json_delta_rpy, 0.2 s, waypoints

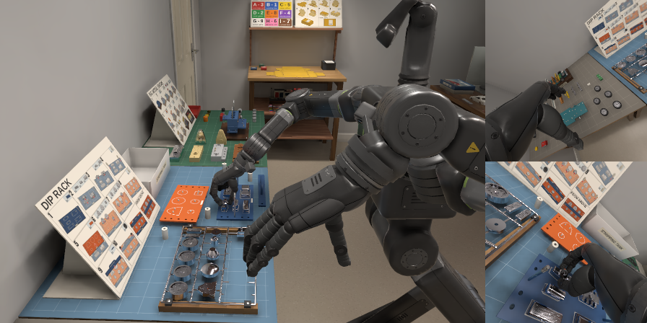R 462 -232 35, 0 0 -100, 100 0 0, 17, tips 14 30 124, 23 62 126, 6 62 125, -10 43 56, -22 41 51. L 304 473 371, 0 0 -100, -100 0 0, 96, tips 15 12 123, 21 -106 124, 4 -106 125, -13 -107 122, -28 -104 102. Base. Camera 365 869 687, 3 -91 -42, -100 -3 0

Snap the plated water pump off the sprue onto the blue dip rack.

{"right": {"position": {"x": -0.4, "y": 0.6, "z": -1.2}, "rotation": {"roll": 0.0, "pitch": 0.0, "yaw": 2.0}, "grip": 0.02, "thumb": {"thumb_x": 0.6, "thumb_y": 10.1, "thumb_z": -2.8}, "index": {"index_x": -1.4, "index_y": -7.6, "index_z": -2.2}, "middle": {"middle_x": 0.1, "middle_y": -3.1, "middle_z": -1.2}, "ring": {"ring_x": -0.4, "ring_y": -0.4, "ring_z": -0.5}, "little": {"little_x": 0.4, "little_y": 0.0, "little_z": 0.0}}, "left": {"position": {"x": 0.0, "y": 0.1, "z": 0.0}}, "base": {"forward": 0.0, "left": -0.1, "turn_left": 0.0}}
